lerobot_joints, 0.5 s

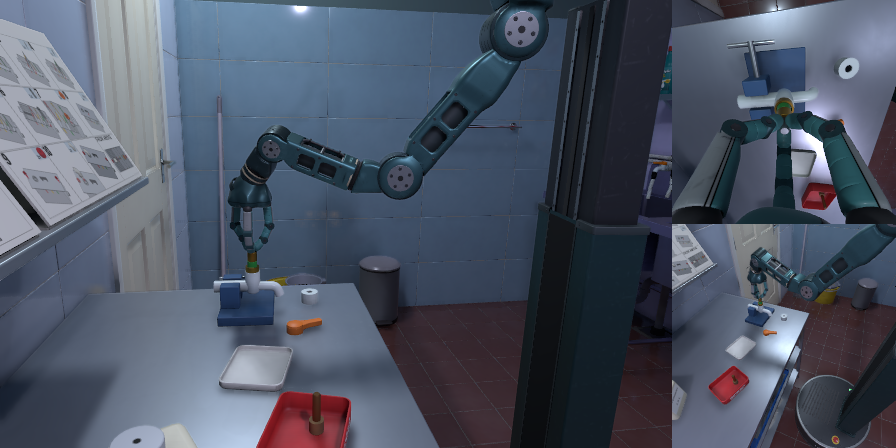R joints 4 31 80 -17 -74 -155, 600 -72 157, 0 -1 -100, -87 50 0, 5, tips 0 -10 151, 9 5 152, -10 6 152. Torso joints 769. Base. Camera 438 945 458, -3 -97 -24, -100 2 1
{"j1.pos": 4.4, "j2.pos": 30.5, "j3.pos": 80.2, "j4.pos": -17.0, "j5.pos": -74.1, "j6.pos": -155.5, "grip.pos": 3, "thumb_x.pos": 0.0, "thumb_y.pos": -9.7, "thumb_z.pos": 151.4, "index_x.pos": 9.3, "index_y.pos": 5.4, "index_z.pos": 151.7, "middle_x.pos": -10.0, "middle_y.pos": 5.8, "middle_z.pos": 151.9, "t1.pos": 769.4, "forward.pos": 0.0, "left.pos": 0.0, "turn_left.pos": 0.0}

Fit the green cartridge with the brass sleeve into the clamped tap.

{"j1.pos": 4.4, "j2.pos": 29.5, "j3.pos": 76.3, "j4.pos": -17.5, "j5.pos": -69.6, "j6.pos": -153.9, "grip.pos": 23, "thumb_x.pos": 0.0, "thumb_y.pos": 18.2, "thumb_z.pos": 132.2, "index_x.pos": -25.5, "index_y.pos": -14.5, "index_z.pos": 119.9, "middle_x.pos": 24.8, "middle_y.pos": -14.1, "middle_z.pos": 120.2, "t1.pos": 769.1, "forward.pos": 0.0, "left.pos": 0.0, "turn_left.pos": 0.0}
